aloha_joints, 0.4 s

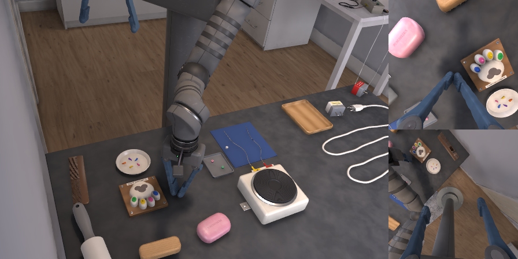R joints 109 19 -89 106 -107 113 -147, 416 0 348, 0 0 -100, 31 -95 0, 124. L joints 30 -13 26 93 101 141 110, 546 317 18, 8 2 -100, 22 -97 0, 2. Camera 1079 591 773, -68 -32 -67, -50 86 9
[0.520, -0.222, 0.450, 1.621, 1.765, 2.464, 1.921, 0.01, 1.907, 0.330, -1.545, 1.858, -1.871, 1.967, -2.566, 1.00]

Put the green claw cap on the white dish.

[0.307, -0.168, 0.260, 1.891, 1.992, 2.487, 1.772, 0.01, 1.908, 0.329, -1.545, 1.859, -1.872, 1.967, -2.566, 1.00]
